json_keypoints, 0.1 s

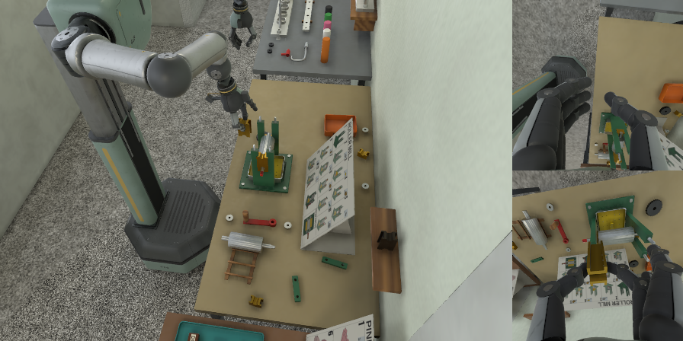R 479 -122 337, 26 -2 -97, 7 100 0, 19, tips 0 -19 144, 23 79 145, 0 17 145, -23 78 145. L 391 367 324, 0 -1 -100, 100 0 0, 20, tips 0 20 145, 23 -18 147, 0 -18 147, -23 -18 147. Base. Camera 710 -1050 1277, -13 61 -78, 99 15 -5
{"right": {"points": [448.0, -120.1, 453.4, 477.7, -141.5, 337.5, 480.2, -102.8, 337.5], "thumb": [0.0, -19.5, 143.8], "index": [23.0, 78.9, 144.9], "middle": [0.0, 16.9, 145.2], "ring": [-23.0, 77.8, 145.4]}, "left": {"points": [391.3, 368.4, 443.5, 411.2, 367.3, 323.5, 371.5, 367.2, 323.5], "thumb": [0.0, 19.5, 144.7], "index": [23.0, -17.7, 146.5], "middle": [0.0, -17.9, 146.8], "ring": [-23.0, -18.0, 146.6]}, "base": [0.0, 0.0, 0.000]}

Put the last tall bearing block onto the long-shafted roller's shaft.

{"right": {"points": [472.3, -65.0, 454.9, 502.7, -77.4, 338.9, 503.6, -53.2, 339.1], "thumb": [0.0, 1.2, 135.0], "index": [23.0, 78.6, 145.0], "middle": [0.0, -12.8, 130.6], "ring": [-23.0, 77.5, 145.5]}, "left": {"points": [391.4, 368.3, 443.4, 411.3, 367.1, 323.4, 371.4, 367.1, 323.4], "thumb": [0.0, 19.6, 144.6], "index": [23.0, -17.8, 146.5], "middle": [0.0, -18.0, 146.7], "ring": [-23.0, -17.4, 146.7]}, "base": [0.1, 0.1, 0.000]}
